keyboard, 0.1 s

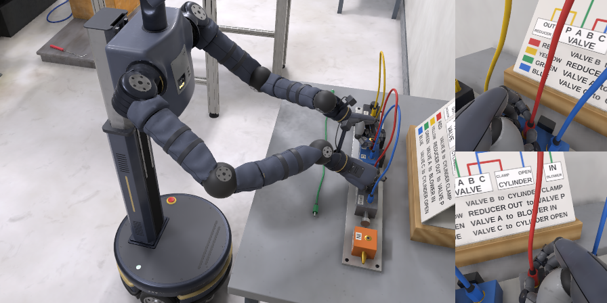R 434 996 968, 50 72 48, 72 -5 -69, 2, tips 20 36 105, 18 60 108, 6 46 62, -10 44 56, -22 42 50. L 468 985 1089, 37 70 -61, -86 2 -50, 4, tips 16 -33 107, 18 -59 110, 7 -45 63, -10 -43 56, -22 -42 51. Base. Camera 1057, -1 68 74, 100 1 0

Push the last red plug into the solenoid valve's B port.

R> x2 L> z5 thumb 0 2 2 index 0 -1 0
